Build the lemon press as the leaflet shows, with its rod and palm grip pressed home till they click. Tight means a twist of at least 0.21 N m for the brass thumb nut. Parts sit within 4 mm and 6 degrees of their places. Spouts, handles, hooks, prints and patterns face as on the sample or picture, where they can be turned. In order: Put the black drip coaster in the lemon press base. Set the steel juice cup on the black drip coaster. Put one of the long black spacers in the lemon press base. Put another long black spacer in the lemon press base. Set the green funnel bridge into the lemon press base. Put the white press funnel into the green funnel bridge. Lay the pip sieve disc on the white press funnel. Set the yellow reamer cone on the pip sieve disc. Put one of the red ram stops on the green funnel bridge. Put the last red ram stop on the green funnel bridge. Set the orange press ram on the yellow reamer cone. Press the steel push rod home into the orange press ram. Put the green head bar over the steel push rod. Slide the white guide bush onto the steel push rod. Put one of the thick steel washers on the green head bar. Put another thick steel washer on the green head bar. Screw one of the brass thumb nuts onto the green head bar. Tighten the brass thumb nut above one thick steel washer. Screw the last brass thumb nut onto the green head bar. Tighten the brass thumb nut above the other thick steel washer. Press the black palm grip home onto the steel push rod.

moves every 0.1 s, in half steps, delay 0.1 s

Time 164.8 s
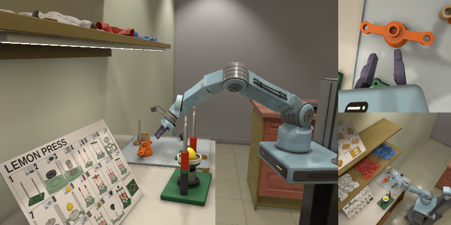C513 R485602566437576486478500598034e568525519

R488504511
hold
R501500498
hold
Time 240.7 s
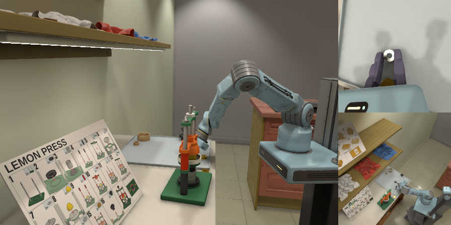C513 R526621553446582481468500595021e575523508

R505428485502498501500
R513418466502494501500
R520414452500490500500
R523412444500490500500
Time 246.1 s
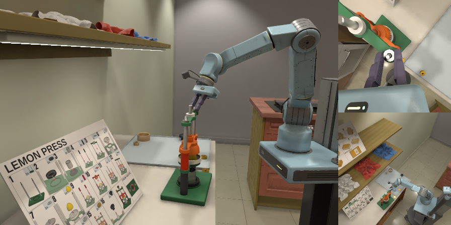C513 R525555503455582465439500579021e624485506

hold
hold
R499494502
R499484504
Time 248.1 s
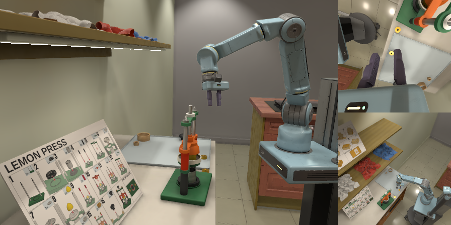C513 R546555518507597475411495455030e619477528

R517544512510436508500
R512552508510438509500
R509556505507438511500
R508558502505436510500
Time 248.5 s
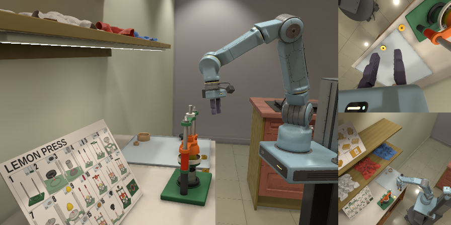C513 R550565520511599487443496418030e617477527

R508558502504436512500
R506560502504436512500
R504558499503438509500
R501558498503438509500
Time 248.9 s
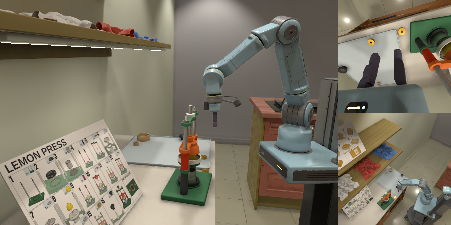C513 R551578521507600495489496401030e614479526

R499558496503436509500
R498558493502436507500e472518489
R497558491501436504500
R493556489501438504500
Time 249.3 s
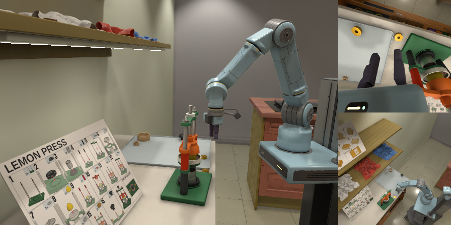C513 R551591520502600499538499407030e608483525

R491556489499436504500
R492558485499436502500
R490556484500436500500
R489556484500436500500
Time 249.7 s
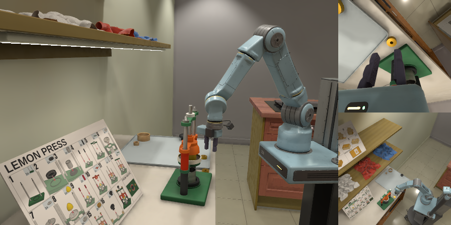C513 R550604517500600500577500436030e599488525

R488550486499444502500
R493540489499456502500
R496526492500470500500
R497510497500488500500
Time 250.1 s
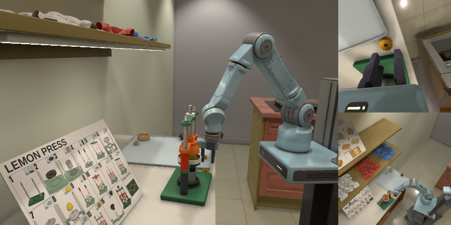C513 R548615514500600500597500475030e589495525

hold
hold
hold
R500510500500500500514
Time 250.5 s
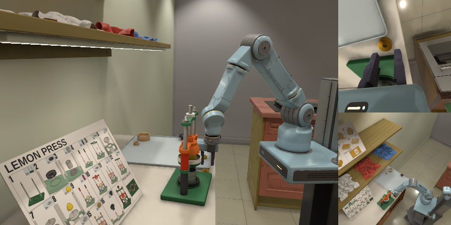C513 R547616513500600500598500480030e588496525

R497522501
R495530503
R495534503
R497530501
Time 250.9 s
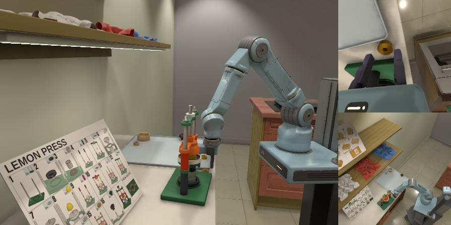C513 R547621514500600500598500480044e586498525

R496522501
hold
hold
R500500500
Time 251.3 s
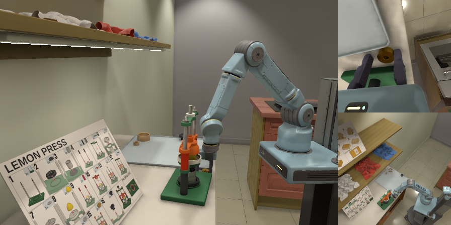C513 R546625514500600500598500480044e582502524

hold
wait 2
R500500500500500500481
hold
hold
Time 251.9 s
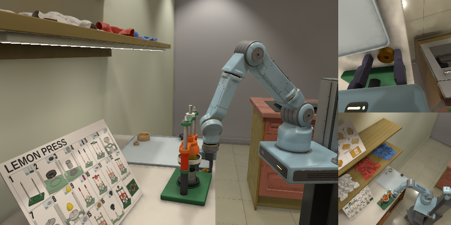C513 R546625514500600500598500480041e582502524

hold
hold
hold
R500500500500500500493
R500500500500500500504
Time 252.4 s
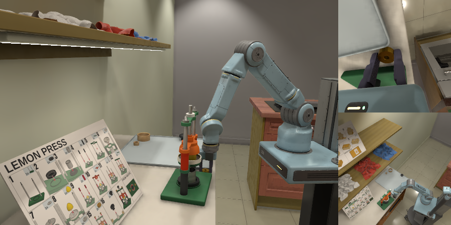C513 R546625514500600500598500480029e582502524

R502492501
R502478501500498500500
R501458498
R501438498e539462504
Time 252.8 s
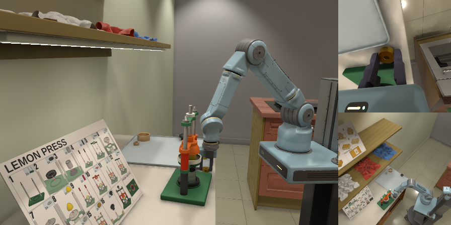C513 R546622514500600500598500481029e584500525

R503420499
R506408500
R506400500
R508398501
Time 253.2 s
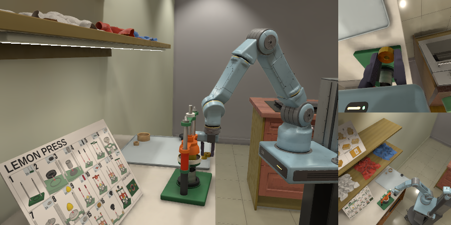C513 R547604514500600500598500481029e594490527

R509398499
R507396498
R507396498
R507398498
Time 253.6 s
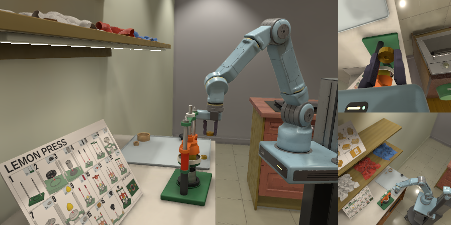C513 R549581514500600500598500481029e608480533

R507398492500496500500
R502400482500492500500
R495410463500484500500
R488424441500472500500
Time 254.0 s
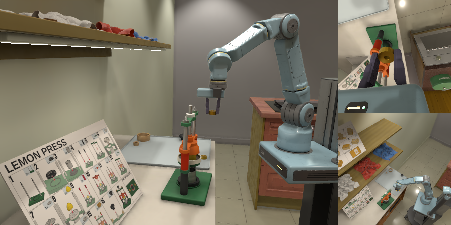C513 R550561512500600500599500483029e618474539

R477440423500464500500e483514469
R472458411500460500500e468522456
R470474406500456500500
R468478405500456500500
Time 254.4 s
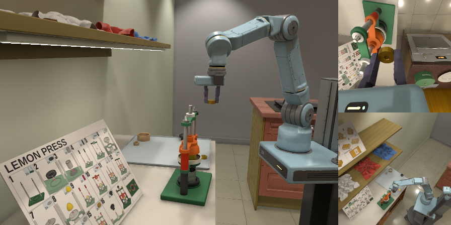C513 R545546493500600500599500513029e616476533

R465480407498456499500
R464484406498456499500
R457492412500458500500
R451502425500462500500
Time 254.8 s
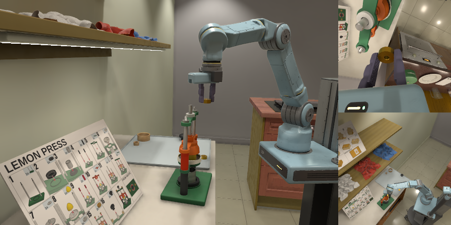C513 R537542472500600500589500546029e604486522

R445508438500468500500
R439518455497474501500
R442524472497482501500
R454520491
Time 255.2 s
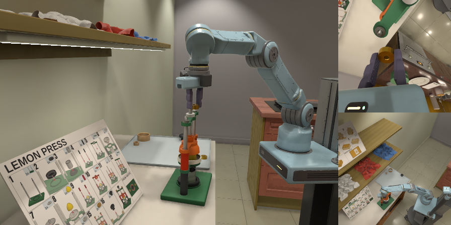C513 R526545461500600500577500564029e590503510

R471516499500498500500
R487508502
hold
hold
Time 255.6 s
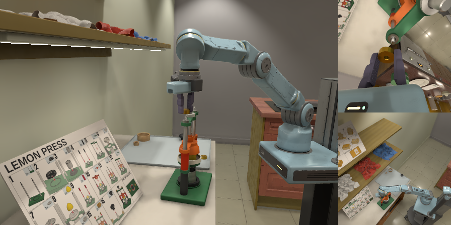C513 R519548460500600500575500567029e583512507

hold
R499500502
R499500508
R501502511
R503502511
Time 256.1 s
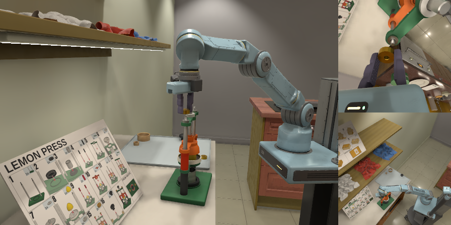C513 R519548461500600500575500566029e584511508

R501502511
R501502511
R501502511
R503502509
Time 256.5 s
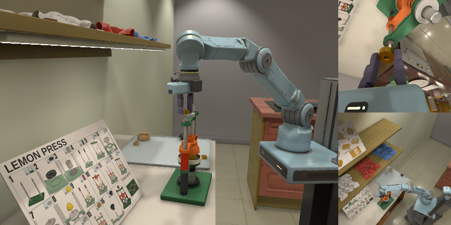C513 R519549463500600500575500566029e585508510

R503506505
R504510501
R504510499
R502508501
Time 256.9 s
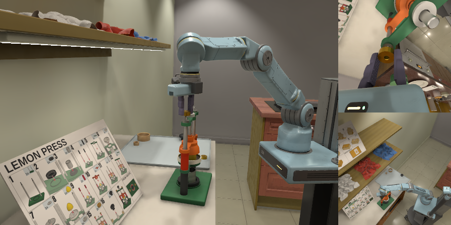C513 R520551464500600500575500566029e586506512

R500510500
R500512500
R500512500
R500510500
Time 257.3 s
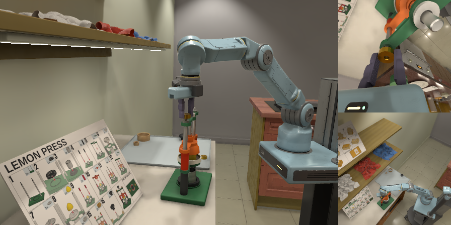C513 R520553464500600500575500566029e586506512

R500510500
R500498500
R500496500
R500492500
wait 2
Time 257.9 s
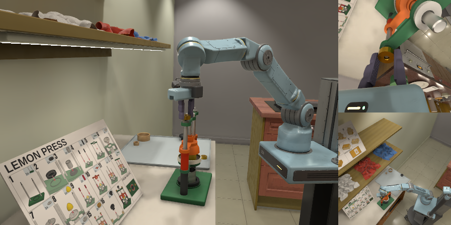C513 R520554464500600500575500566029e586506512

hold
hold
R500502500500502500500
R503500499500520500500
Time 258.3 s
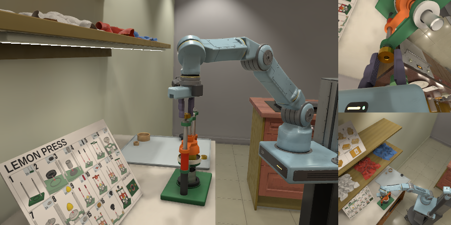C513 R520553464500600500575500566029e586506512

R503500497500544500500
R505500491500572500500
R506500489501594498500
R502500488501602498500
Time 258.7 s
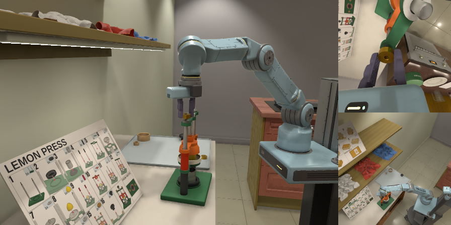C513 R520553463500600500592500539029e587506510

R500500487501602498500
R498500487502606501500
R496500488502606501500
R491500489501608498500
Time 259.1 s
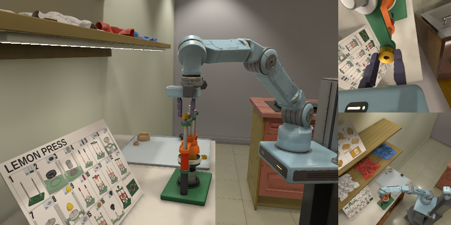C513 R521553460500600500592500462029e588508506

R490500491501608498500
R487502494501608498500
R489500496500606500500
R486500498500608500500
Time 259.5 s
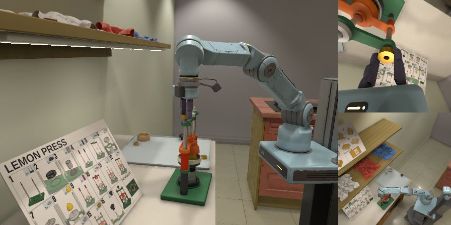C513 R518553458500600500535500406029e586514502

R487500500501608498500
R486500504501608498500
R487502506501610498500
R491500510501608498500
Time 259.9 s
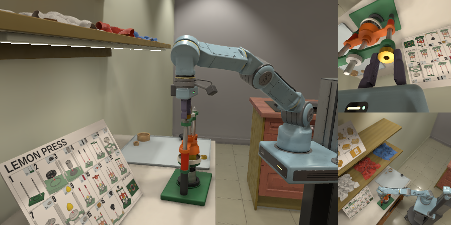C513 R515553458500600500454500411029e583520500

R492500512501606498500
R494500513502604501500
R496500511502602501500
R498498512500602500500e516492489
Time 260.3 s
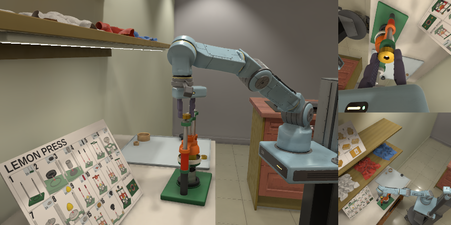C513 R514553460500600500404500472029e582521500

R502500513498602499500
R504500512500604500500
R507500511501606498500
R508500509501606498500
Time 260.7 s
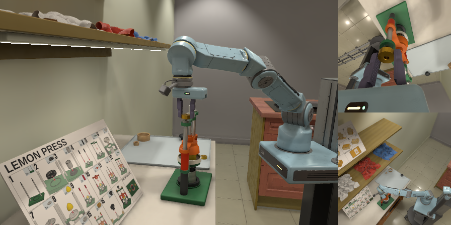C513 R514553463500600500413500549029e586519497

R510500508500608500500
R513500506502608501500
R511500504501598498500
R510500501501578498500
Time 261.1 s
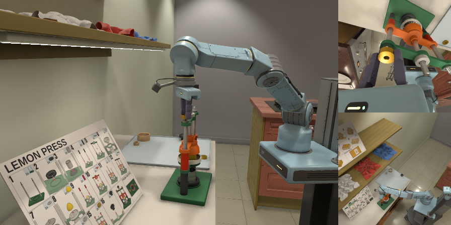C513 R516553465500600500476500597029e591517493

R506500500500550500500
R502500501500522500500
R500500500500506500500
hold
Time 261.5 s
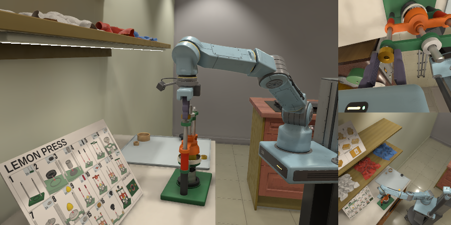C513 R518553465500600499517500598029e594518491

R500500500
R501500503500500500512
R502498507
R499498508500492500500
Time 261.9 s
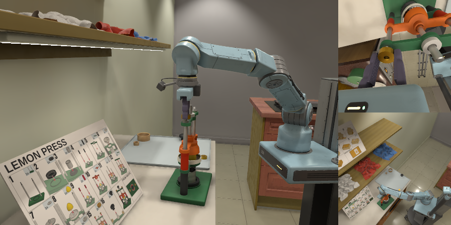C513 R518553465500600500518500598032e594518491

R496498505500472500500
R491500501500448500500
R485500499499420502500
R482500496499398502500
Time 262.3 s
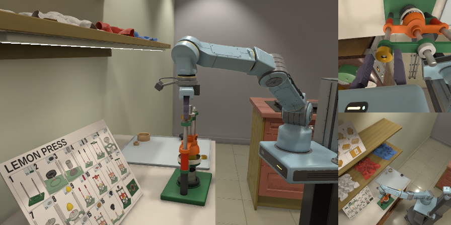C513 R517553466500600500497500600041e593517493

R484500492500392500500
R487500489500392500500
R490500486500394500500
R492500485499396502500
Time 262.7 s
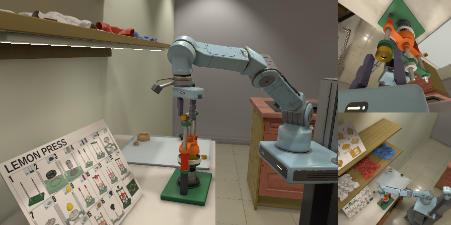C513 R514553465500600500426500567041e586518498

R495500484497398501500
R499500483498398499500
R501500484500398500500
R503502484500398500500
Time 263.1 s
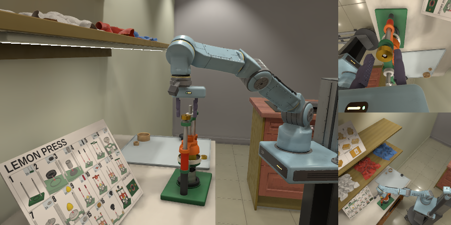C513 R512553462500600499400500504041e581522501

R509500484500396500500
R513500487499396502500
R514500488499394502500
R518498491500394500500
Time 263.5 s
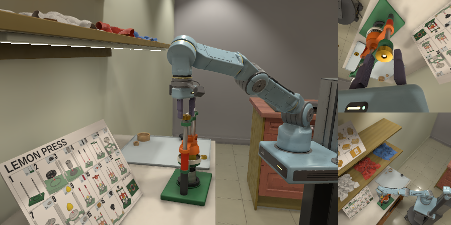C513 R514553458500600500434500425041e580524501

R516502495500392500500
R519500500499392502500
R520498502499392502500
R517498506499394502500
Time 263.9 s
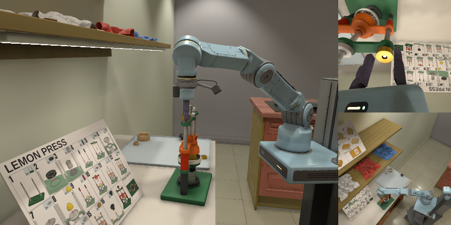C513 R518553457500600500511500401041e585516501

R513500511500392500500e517468512
R515498513500390500500
R510500514499390502500
R505500516499392502500
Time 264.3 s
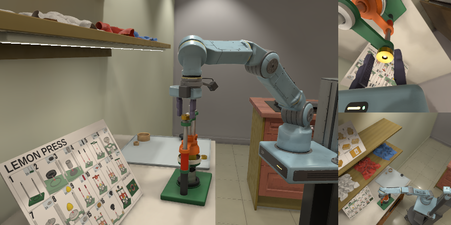C513 R521553459501600500581500441041e589509504

R503498518499396502500
R499500516500396500500
R496500518500398500500
R492500516498398499500
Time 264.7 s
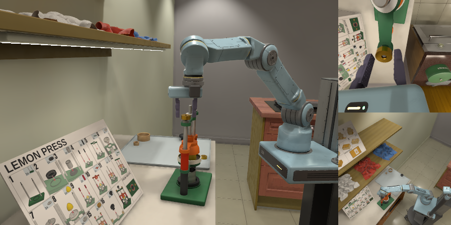C513 R522553462500600500598500518041e588505509

R489500513497398501500
R487500513499398502500
R489500509500412500500
R490500505500434500500
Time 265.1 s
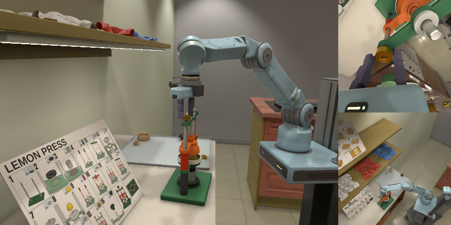C513 R520553466500600500557500582041e586504514

R492500504500460500500
R498500499500482500500
hold
R500500500
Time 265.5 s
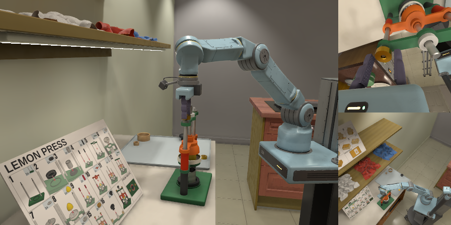C513 R518553466500600500526500597041e584506515

hold
hold
R497500497500500500484
R494500494
hold
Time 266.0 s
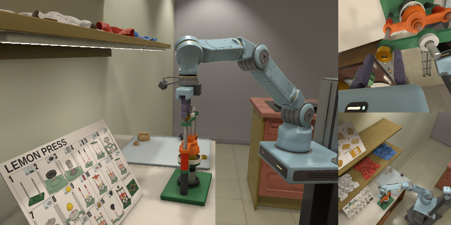C513 R518553466500600500526500597038e583506515

R501500498500504500500
R504500501500522500500
R506500500500544500500
R509500499501570498493
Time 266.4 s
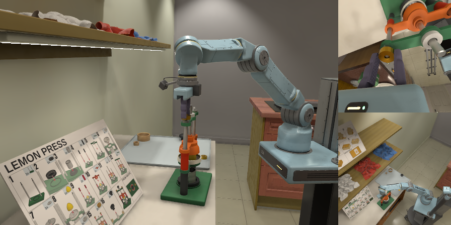C513 R518553465500600500537500593029e583507514

R510500495501588498504
R509500492500598500500
R507500492503602499500
R504500489503604499500
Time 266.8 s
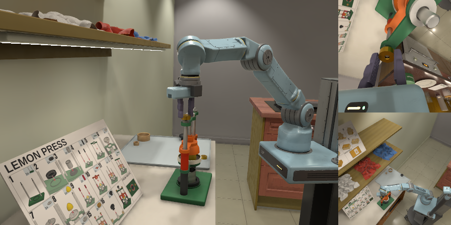C513 R520553464500600499587500549029e586506512

R502500488501602498500
R498500487500606500500
R496500488501606498500e505518472
R491500489501608498500
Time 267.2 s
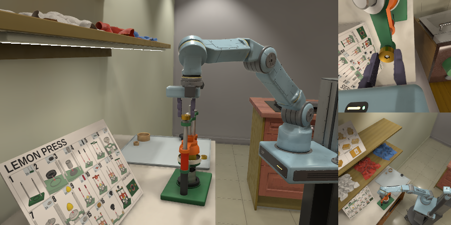C513 R521553461500600500596500472029e588507508

R489502490502608501500
R486502491502610501500
R483502494500608500500
R482502498500608500500
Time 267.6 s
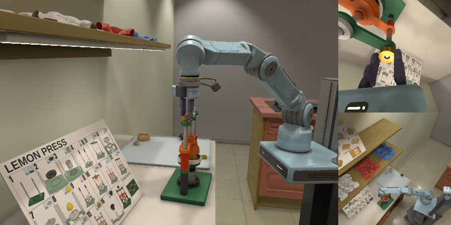C513 R519553458501600500545499411029e587512503

R480502502502608501500
R480502504503606499500
R480502508501608498500
R482502511502610501500
